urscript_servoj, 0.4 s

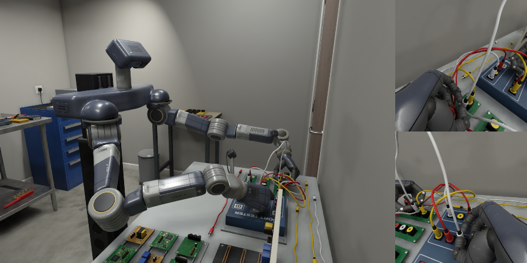R joints 46 63 -72 79 82 -47 32, 616 -106 58, -2 72 -69, 100 4 1, 0, tips 18 36 107, 19 58 107, 7 44 68, -10 40 61, -21 38 55. L joints 10 78 -52 12 106 -76 -26, 679 70 43, -38 -61 -70, -85 52 1, 0, tips 18 -35 106, 20 -57 107, 6 -44 68, -10 -40 60, -21 -38 56. Torso joints 496. Base. Camera 684 -921 508, -32 91 -26, 94 33 0
servoj([0.8076, 1.0968, -1.2577, 1.3873, 1.4372, -0.8272, 0.5670]) # right
rq_move(255) # right
set_thumb([0.018, 0.036, 0.107]) # right
set_index([0.019, 0.058, 0.107]) # right
set_middle([0.007, 0.044, 0.068]) # right
set_ring([-0.010, 0.040, 0.061]) # right
set_little([-0.021, 0.038, 0.055]) # right
servoj([0.1759, 1.3571, -0.9001, 0.2091, 1.8551, -1.3218, -0.4554]) # left
rq_move(255) # left
set_thumb([0.018, -0.035, 0.106]) # left
set_index([0.020, -0.057, 0.107]) # left
set_middle([0.006, -0.044, 0.068]) # left
set_ring([-0.010, -0.040, 0.060]) # left
set_little([-0.021, -0.038, 0.056]) # left
set_torso([0.496])
set_base([0.000, 0.000, 0.0000])

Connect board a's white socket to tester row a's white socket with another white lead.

servoj([0.7898, 1.1397, -1.2587, 1.3853, 1.4306, -0.8662, 0.5437]) # right
rq_move(238) # right
set_thumb([0.018, 0.031, 0.107]) # right
set_index([0.018, 0.063, 0.108]) # right
set_middle([0.007, 0.044, 0.069]) # right
set_ring([-0.010, 0.040, 0.060]) # right
set_little([-0.020, 0.038, 0.055]) # right
servoj([0.2168, 1.3438, -0.9355, 0.3372, 1.8071, -1.2811, -0.3812]) # left
rq_move(226) # left
set_thumb([0.018, -0.029, 0.107]) # left
set_index([0.017, -0.064, 0.108]) # left
set_middle([0.006, -0.044, 0.079]) # left
set_ring([-0.010, -0.040, 0.065]) # left
set_little([-0.021, -0.038, 0.059]) # left
